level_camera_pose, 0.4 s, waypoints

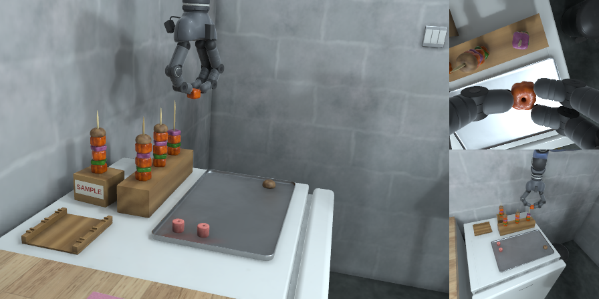R -60 194 1020, 1 100 0, 61 0 79, 18, tips 0 -22 158, 15 19 160, -15 18 160. Base. Camera 419, 2 31 95, 100 -6 0
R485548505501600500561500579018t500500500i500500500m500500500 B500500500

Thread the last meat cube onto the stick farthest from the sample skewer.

R478549507500600500563500578003t500504498i500497499m500496498
